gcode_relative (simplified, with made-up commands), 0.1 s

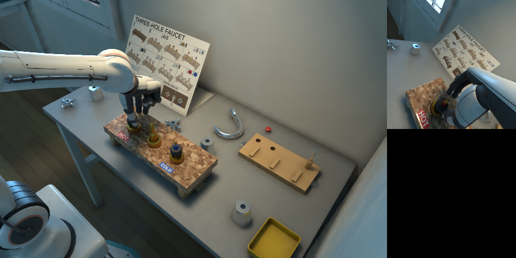R 505 97 141, -1 0 -100, 88 48 -1, 45, tips 19 32 177, 33 98 178, 9 98 178, -14 57 94, -30 55 85. Base. Camera 86 -519 777, 54 47 -70, 66 -76 -1

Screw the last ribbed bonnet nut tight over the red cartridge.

G91 G1 X-4.8 Y10.5 Z0.3 A0.0 B0.0 C0.0 S41.7
M100 (base) 0.0 -0.3 0.0
